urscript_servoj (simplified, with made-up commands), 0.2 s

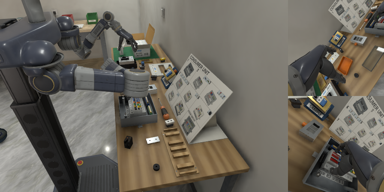R joints 6 82 -105 108 41 -90 109, 396 36 73, 0 0 -100, 100 -1 0, 38, tips 11 9 124, 20 79 124, 6 46 63, -11 43 56, -22 42 51. L joints 84 62 -47 104 80 -99 -20, 403 397 226, 0 0 -100, -90 43 0, 96, tips 15 12 123, 23 -105 125, 6 -103 125, -10 -40 66, -21 -39 60. Torso joints 603. Base. Camera 315 -818 656, 13 82 -56, 98 -18 -4
right: servoj([0.1021, 1.4228, -1.8281, 1.8919, 0.7226, -1.5773, 1.9012])
right: rq_move(153)
right: set_thumb([0.011, 0.009, 0.124])
right: set_index([0.020, 0.079, 0.124])
right: set_middle([0.006, 0.046, 0.063])
right: set_ring([-0.011, 0.043, 0.056])
right: set_little([-0.022, 0.042, 0.051])
left: servoj([1.4667, 1.0797, -0.8281, 1.8108, 1.4026, -1.7316, -0.3448])
left: rq_move(0)
left: set_thumb([0.015, 0.012, 0.123])
left: set_index([0.023, -0.105, 0.125])
left: set_middle([0.006, -0.103, 0.125])
left: set_ring([-0.010, -0.040, 0.066])
left: set_little([-0.021, -0.039, 0.060])
set_torso([0.603])
set_base([0.000, 0.000, 0.0000])

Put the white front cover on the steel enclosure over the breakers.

right: rq_move(154)
right: set_thumb([0.010, 0.009, 0.124])
left: set_middle([0.006, -0.106, 0.126])
left: set_ring([-0.010, -0.041, 0.066])
left: set_little([-0.021, -0.039, 0.059])
set_base([0.000, 0.000, 0.0002])
